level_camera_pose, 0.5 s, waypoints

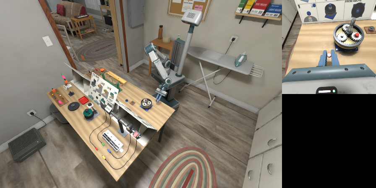R 159 920 791, -44 68 -58, -79 1 61, 13. Base. Camera 1811, -1 72 69, 100 1 0
R540730448456568442421501561013 B500500500

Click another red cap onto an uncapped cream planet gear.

R532726445435569467455501589000
